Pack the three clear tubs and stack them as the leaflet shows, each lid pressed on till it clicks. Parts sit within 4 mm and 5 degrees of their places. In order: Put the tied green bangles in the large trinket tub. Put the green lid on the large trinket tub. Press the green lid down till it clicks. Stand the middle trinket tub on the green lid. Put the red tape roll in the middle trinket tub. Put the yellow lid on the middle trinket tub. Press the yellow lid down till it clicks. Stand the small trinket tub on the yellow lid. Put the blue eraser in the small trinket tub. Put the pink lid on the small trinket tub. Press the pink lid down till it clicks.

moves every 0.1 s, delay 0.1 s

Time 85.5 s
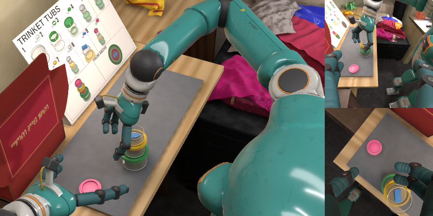C544 R471724452464593488470500595058t500456643i512532633m488531632e541668516 L466684395544543579588493454126t500575645i512426647m488426647e469711303

R489516489499501502500t500512488i500491499m500489499
R491518491499501502500t500510491i500488500m500488500
R492519492499502502500t500508495i500495500m500495500
R493520494t500506499i500495500m500495500
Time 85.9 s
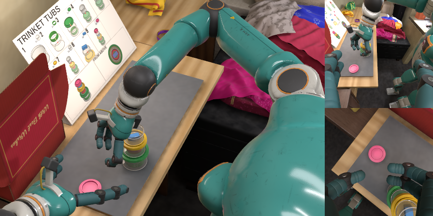C544 R466731447461591489472500596032t500470630i512520631m488518631e535674514 L466684395544543579588493454126t500575645i512426647m488426647e469711303

R494521495500501502500t500505500i500496500
R495521496500501502500t500508500
R496521496500501502500e496510497
R497517497499501501500t500506500
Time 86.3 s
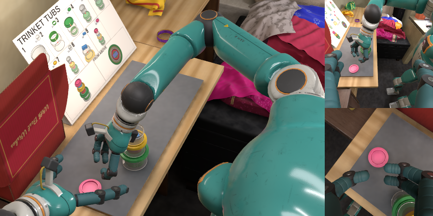C544 R464741445459591489474500597021t500477630i512516631m488515631e532680512 L466684395544543579588493454126t500575645i512426647m488426647e469711303

R498512498499501501500t500505500
R499506499t500501500
Rt500501499i500498499m500498499
Rt500502500i500500499m500499500
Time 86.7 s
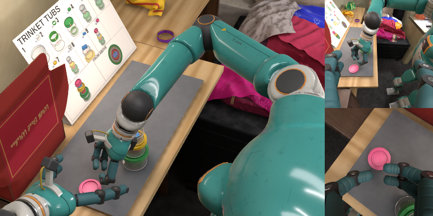C544 R463745444458590488475501597015t500482629i512514631m488514630e532683511 L466684395544543579588493454126t500575645i512426647m488426647e469711303

Rt500502500m500501500
R498501500501500498500i500501500m500501500
R495504501502500493500
R492508501503500489500
R489510502504500485500
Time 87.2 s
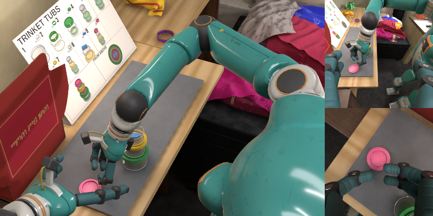C544 R462746445464593490475500597014t500484630i512515630m488515630e529683510 L466684395544543579588493454126t500575645i512426647m488426647e469711303

R487511502505500483500
R486512502505500482500
R488513501504500483500
R490513501503500486500
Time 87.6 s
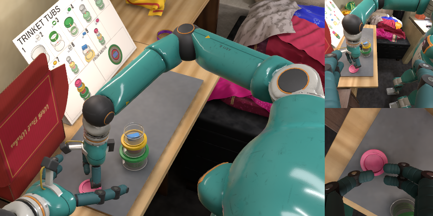C544 R457752446489599497475500597014t500484630i512515630m488515630e518683501 L466684395544543579588493454126t500575645i512426647m488426647e469711303

R493513501502500491500
R497513501502500496500
R500510500
R500505500
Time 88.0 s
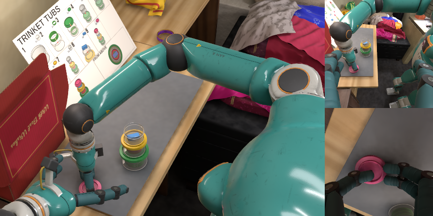C544 R455757446501600500475500597014t500484630i512515630m488515630e512685493 L466684395544543579588493454126t500575645i512426647m488426647e469711303

hold
hold
Rt500505500i500496500m500495500
hold
Rt500505500i500495500m500495500
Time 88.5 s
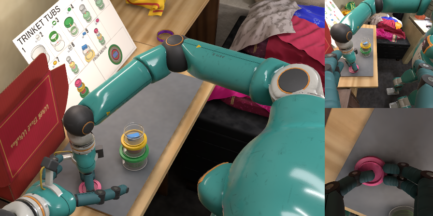C544 R455758446500600500475500597010t500486630i512513630m488513630e512686493 L466684395544543579588493454126t500575645i512426647m488426647e469711303

Rt500504500i500495500m500498500
Rt500503500i500495500m500501500
Rt500503500i500495500
Rt500504500i500501500
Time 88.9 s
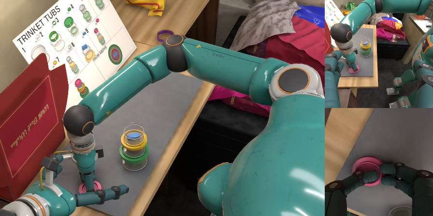C544 R455758446500600501475500597002t500491630i512508631m488511630e512686493 L466684395544543579588493454126t500575645i512426647m488426647e469711303

Rt500499500i500500499m500499500
Rt500501499i500498499m500497499
Rt500502497i500496498m500495498
Rt500504497i500495498
Rm500497499
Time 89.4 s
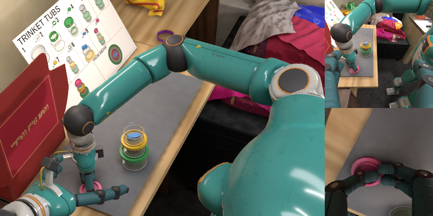C544 R455758446500600501475500597000t500492629i512507630m488509630e512686493 L466684395544543579588493454126t500575645i512426647m488426647e469711303

hold
hold
R500495500
R500488500
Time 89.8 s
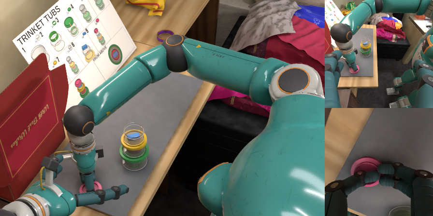C544 R455758446500600501475500597000t500492629i512507630m488507629e512686493 L466684395544543579588493454126t500575645i512426647m488426647e469711303

R500477500
R500468500
R500463500
R502463500
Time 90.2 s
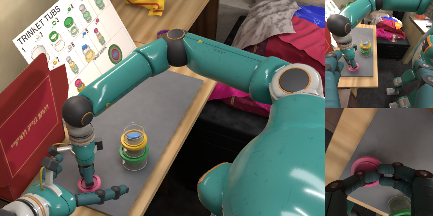C544 R455749446500600501475499597000t500492629i512507630m488507629e512681494 L466684395544543579588493454126t500575645i512426647m488426647e469711303

R505463504
R511465509500499500500
R521470517
R529475523
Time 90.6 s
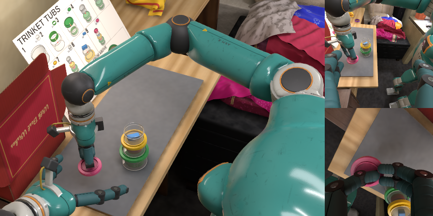C544 R457733448500600500475499597000t500492629i512507630m488507629e514673497 L466684395544543579588493454126t500575645i512426647m488426647e469711303

R534480528
R537484529
R537486530
R536488530
